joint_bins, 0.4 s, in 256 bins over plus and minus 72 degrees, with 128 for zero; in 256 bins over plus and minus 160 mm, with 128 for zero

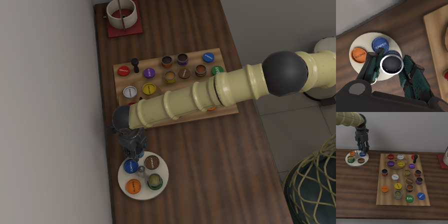R joints 124 -5 -26 72 28 -60 30, 904 -368 101, -2 0 -100, -83 -56 2, 45. Torso joints 597. Base. Camera 974 215 1341, -16 -47 -87, -91 41 -5

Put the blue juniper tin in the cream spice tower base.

120 129 128 116 129 125 137 74 128 128 128 128
